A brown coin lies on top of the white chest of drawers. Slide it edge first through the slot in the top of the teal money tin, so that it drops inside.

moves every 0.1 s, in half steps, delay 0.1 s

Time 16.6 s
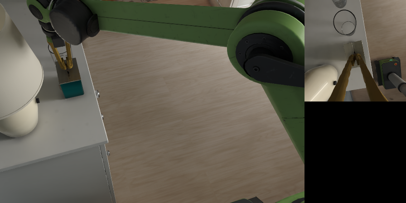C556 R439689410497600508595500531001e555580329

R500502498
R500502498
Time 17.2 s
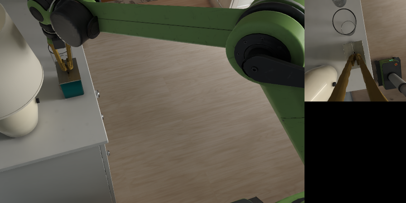C556 R439691410497600508595500531001e555581329

R501506496
R500504498
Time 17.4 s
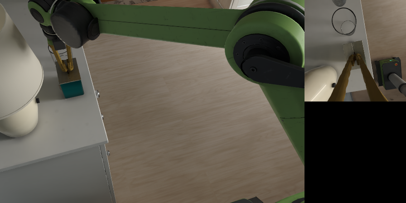C556 R439692410497600508595500531001e554581329

R500502498
hold
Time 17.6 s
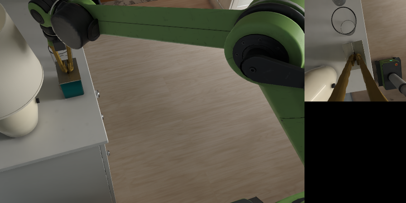C556 R439693410497600508595500531001e554581330

hold
hold
R500496498500500500510
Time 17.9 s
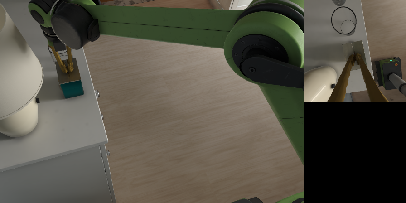C556 R439693410497600508595500531001e554581330

hold
hold
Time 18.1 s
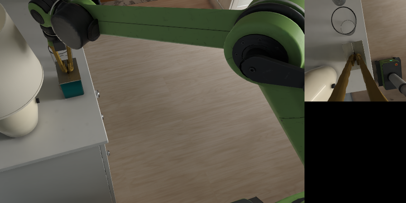C556 R439693410497600508595500531001e554581330

hold
hold
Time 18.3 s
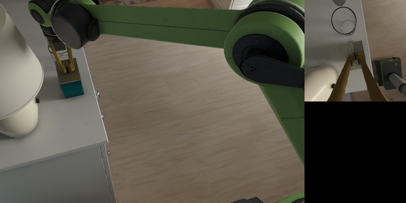C556 R439693410497600508595500531014e554581330

hold
R503492496500500500512
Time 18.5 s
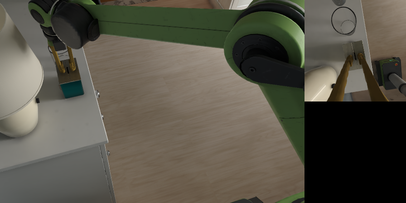C556 R439693410497600508595500531016e554581330

R505478497
R513462496500500500520
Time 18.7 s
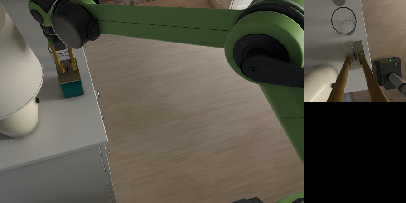C556 R439692409497600508595500531024e554581329

R523450498
R530448501500500500516
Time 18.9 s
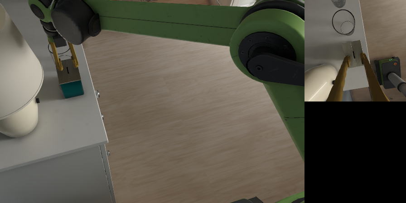C556 R441687409498600507595500531037e556580329

R532454503
R530464503
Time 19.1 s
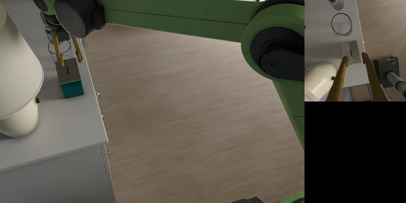C556 R444682410497600507595500531048e559576327

R524476502
R514488500
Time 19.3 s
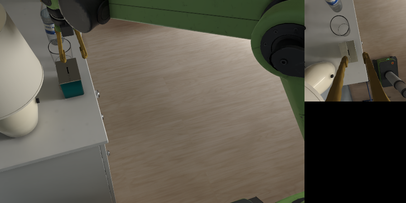C556 R447679410497600507595500531049e562574327

hold
hold
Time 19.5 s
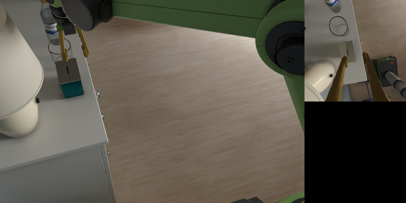C556 R448678411497600507595500531049e564573326

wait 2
R500496498
hold
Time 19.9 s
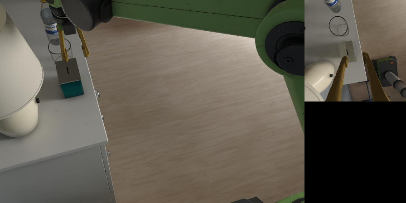C556 R448678410498600507595500531049e564573326

R500498498
hold
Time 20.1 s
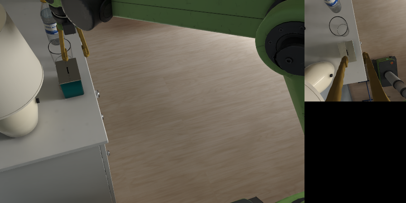C556 R448678411498600507595500531049e564573326

hold
hold
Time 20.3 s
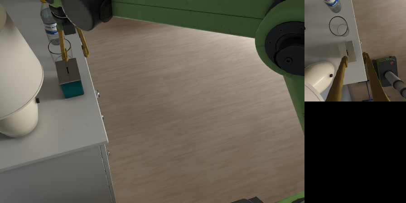C556 R448678411498600507595500531049e564573326

hold
hold
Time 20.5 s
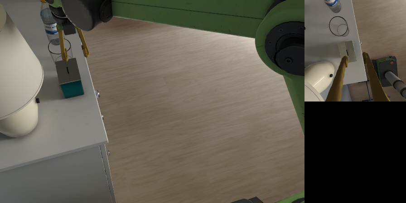C556 R448678411498600507595500531049e564573326

hold
hold
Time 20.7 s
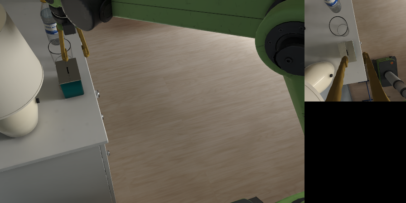C556 R448678411498600507595500531049e564573326

done
